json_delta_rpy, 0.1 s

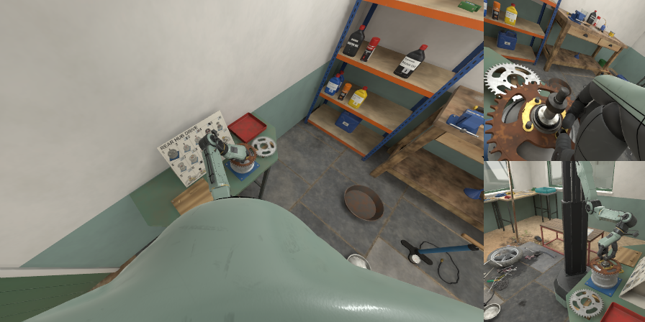R 635 -19 144, 14 -8 -99, -3 -100 8, 2, tips 22 41 129, 24 70 131, 8 54 77, -13 50 69. Base. Head -3 58. Camera 97 -4 973, 53 -3 -85, -5 -100 0

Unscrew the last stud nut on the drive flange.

{"arm": {"position": {"x": 0.4, "y": 0.8, "z": -0.3}, "rotation": {"roll": 0.0, "pitch": 0.3, "yaw": -6.7}, "grip": 0.05, "middle": {"middle_x": 0.0, "middle_y": 0.0, "middle_z": 4.2}, "ring": {"ring_x": 0.0, "ring_y": -0.1, "ring_z": 3.2}}}
